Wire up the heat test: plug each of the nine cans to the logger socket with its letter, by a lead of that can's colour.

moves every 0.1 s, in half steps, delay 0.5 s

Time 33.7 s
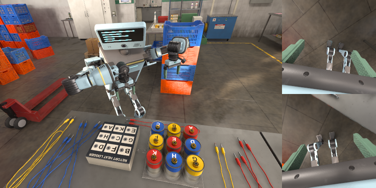C536 R469640448499600500414499449110e397597422 L555621482500600500414500448110e587581550

hold
R500496500 L500496500
R500488500e503504499 L500486500e506512492
R500474500e505502498 L500474500e508514486
R500464500e506490500 L500464500e505504487
R500456500e506482502 L500456500498500499500e501494487
R500452500498500499500e506478502 L499452502e499490487
R500456500e503474503 L500456500e498484488
R500460500e500470504 L500460500e499476493
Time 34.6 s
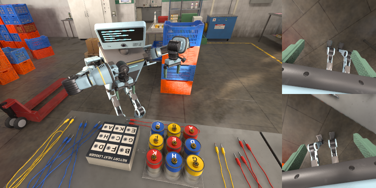C536 R469637448500600500414499449110e398598421 L555618482500600500414500448110e588583548

R500456500e500466504 L500456500e496470494
R500454500e502466505 L500454500e496470494
R500454500e500464506 L498454499e495468496
R500456500e499460508 L500456500e494466498
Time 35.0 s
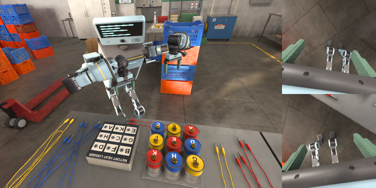C536 R469627448500600499414499449110e399593422 L555608482500600499414500448110e588581546

R500454500e499458508 L500452500498500499500e494464500
R500454500498500499500e499460508 L499452502e494464500
R500460500e496464509 L499458502e494466500
R498458499e495462511 L500460500e491466501
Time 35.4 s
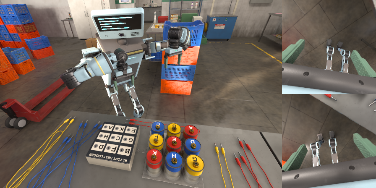C536 R469617448500600499414499449110e399585423 L554598482500600499414500448110e587574545

R498452499e497456514 L498454499e488460502
R499456502e496458516 L500456500e488458504
R499458502e498460516 L500456500e488460504
R500464500e498466516 L500464500e486468503
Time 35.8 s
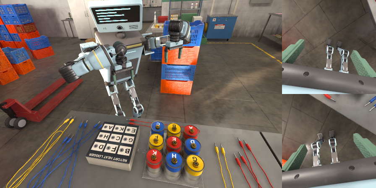C536 R469607448500600498414499449110e399576425 L554588483501600499414500448110e586566545

R501476498502500501500e497474518 L501476498502500501500e486474503
R501488498e497484518 Le487480505
R501502498502500501500e500500511 L502502496502500501500
Re503508503 L501508498
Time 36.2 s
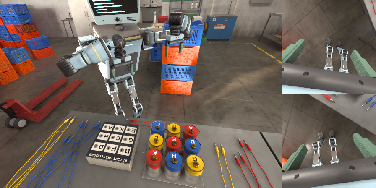C536 R469597448500600498414499449110e398567428 L554578483501600498414500448110e583557545

hold
hold
R499494502500500500500
hold
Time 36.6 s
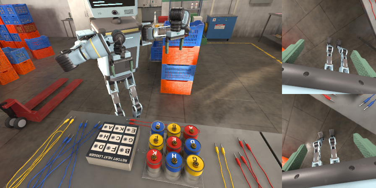C536 R469594448500600500414500449110e397564432 L554575482500600500414500448110e581553546

R500498500 B506499499
B517497498
L502498494 B530495497
B542494495
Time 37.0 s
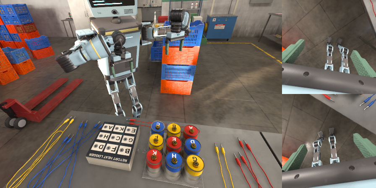C536 R469595448499600500414499449110e398565431 L555576482500600500414500448110e581554546

B551492494
B557491493
B561490493
B564490492
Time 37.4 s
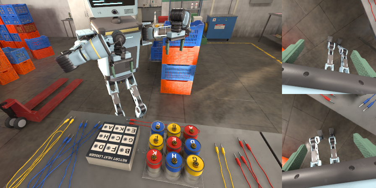C536 R471594443500600500414499449110e399565426 L556575477500600499414500449110e583554539

B563490492
B560491493
R499498502 B554491494
B546492494
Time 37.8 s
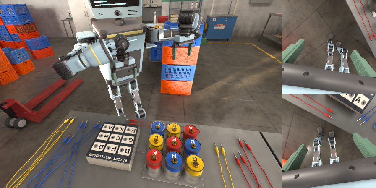C536 R478595419499600500413499451110e406565404 L564575451500600500413500451110e592554514

B536494495
B524496497
B512498499
hold
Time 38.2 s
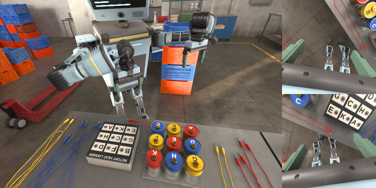C536 R485595393499600500412500453110e412565380 L572576423500600500412500452110e600554486

hold
hold
hold
hold
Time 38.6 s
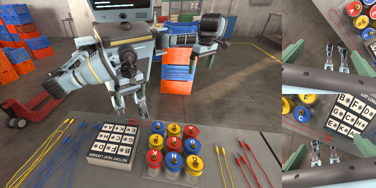C536 R488595382499600501411500454110e415565370 L575576410500600500412500453110e604554474

hold
hold
R494502504502502501460 L501498507
R463510511513514505460e462486504 L512494533e515486537
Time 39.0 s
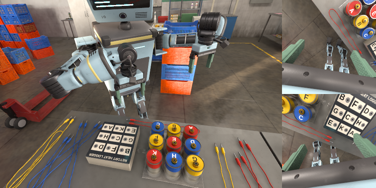C536 R487594383499600500411500454110e415565370 L574575412500600500412500453110e604554474

R430522519527526509460e425474508 L526488563e527470572
R409530527532534511460e405492515 L534480585e530460596
R405540532537538511460e403522521 L537480595e523462607
R408546529537536509460 L536478597e515462610
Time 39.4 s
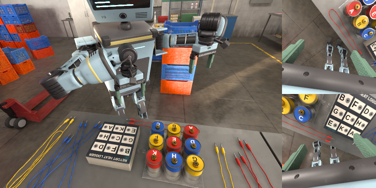C536 R487595383499600501411500454110e414565370 L574575412500600500412500453110e604554474

R411554526536534506473 L537480595e510478603
R416560526533534503500 L539480596
R420562526532532502500 L538480593
R427566524530530500500 L536482586e500514578
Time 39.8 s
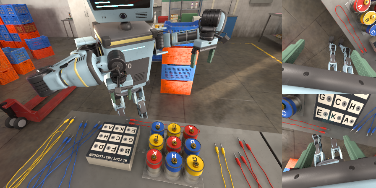C536 R469601388495597523403501476053e396564373 L581572429500600499412500453110e610546493

R433568520529528499500 L532482576e493500575
R434572518527526498500e433514557 L520490547e493494549
R435576517526526495500 L506496518
R437584517526526495500
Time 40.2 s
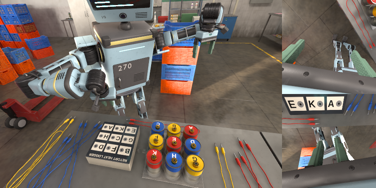C536 R451614393501588548400501502026e374571383 L589568449500600499412499453110e612546515

R441576513523524492500
R444582516523524492500
R444582516520522493500
R446584515518520494500
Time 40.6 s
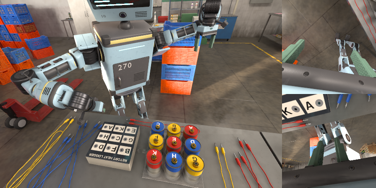C536 R437630398515575564402500522026e360574395 L593566460499600500411499454110e610546526

R448582511514516493500
R458570509509510495500
R469552507505506498500
R485528505
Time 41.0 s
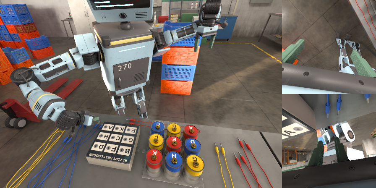C536 R425647401531562572408500540026e353575402 L593565460500600500411499454110e610546526

hold
R500500500
hold
R500500500500500500496
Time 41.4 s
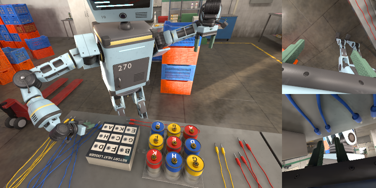C536 R416662403540554574412500548026e353579403 L593565460500600500411499453110e610546526

R510508508500496500500
R520518519500494500500
R522520524
R516516524498498499500
R508514516
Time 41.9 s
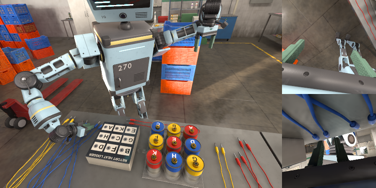C536 R415663403540554574412500548026e354579403 L593565460500600500411499453110e610546526

R502512505
R500512500
R500512500
R500508500
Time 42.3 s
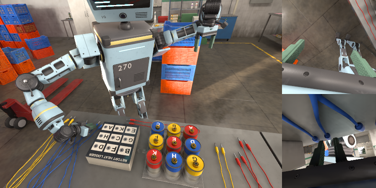C536 R419667407538554575411500545022e355582402 L593566460500600500411499453110e610546526

hold
hold
hold
R501502498499500502478
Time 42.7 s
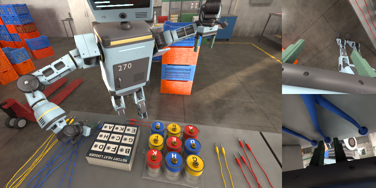C536 R420669409538555575411501545022e356584402 L593565460500600500411499453110e610546526

R501496498497500501500
R507466492490504504500
R513434484481508510500
R519416475472510516500
R523410470466512521500
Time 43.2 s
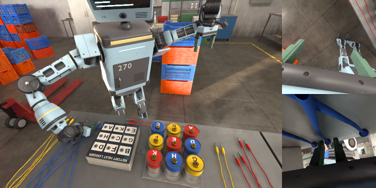C536 R420669409538554575411500545022e356584401 L593566460500600500411499453110e610546526

R525408465460514525500
R524412462459516526500
R526432459457518530500
R526454459459518533500
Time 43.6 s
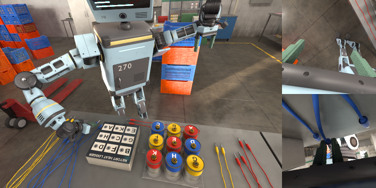C536 R421660406537563568412500548012e351574405 L593565460500600500411499453110e610546526

R526476459458518535500
R524492458460518535500
R522500457459518537500e553536435
R522502457460518540500
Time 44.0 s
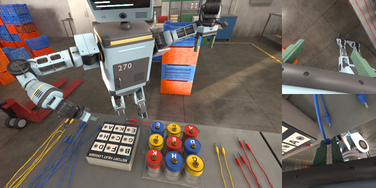C536 R426641399529587541418500557012e347565411 L593565460500600500411499453110e610546526

R522502457460518540500
R520506461462518541500
R519506460465518542500
R517506464468516541500e604536441
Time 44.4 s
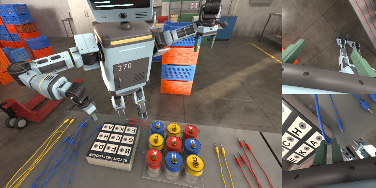C536 R431637390507599509426499568012e354571401 L593565460500600500411500453110e610546526

R515504474475514535500e591508451
R512502481480510527500e572480460
R505500489490506513500e541476478
hold
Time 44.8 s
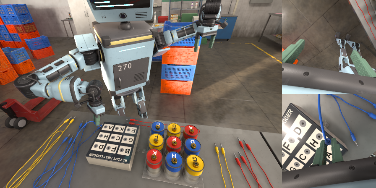C536 R436638381477596481436500577012e373581385 L593565460500600500411500453110e610546526

hold
L500498500
R502502501
R504514502499500502500
